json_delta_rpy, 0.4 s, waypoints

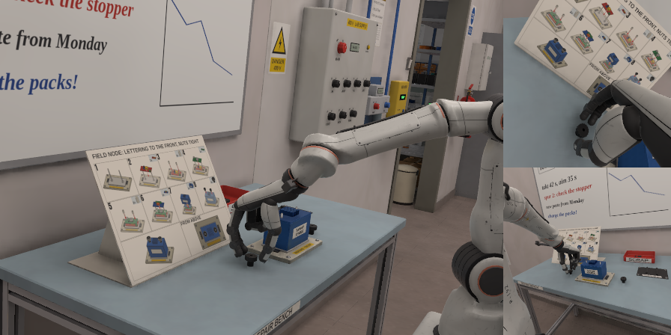R 549 229 37, 0 -1 -100, 100 0 0, 40, tips 21 36 176, 33 97 178, 9 97 178, -14 57 94, -31 55 84. Base. Camera -67 1358 513, 48 -85 -21, -85 -51 10

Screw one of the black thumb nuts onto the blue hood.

{"arm": {"position": {"x": 0.2, "y": 0.3, "z": -4.2}, "rotation": {"roll": 0.1, "pitch": -0.1, "yaw": 0.0}, "thumb": {"thumb_x": 0.1, "thumb_y": 1.3, "thumb_z": 0.0}, "index": {"index_x": 0.0, "index_y": -1.5, "index_z": 0.0}, "middle": {"middle_x": 0.0, "middle_y": -0.9, "middle_z": 0.0}, "ring": {"ring_x": 0.0, "ring_y": 0.1, "ring_z": 0.2}, "little": {"little_x": 0.5, "little_y": 0.0, "little_z": -0.3}}}
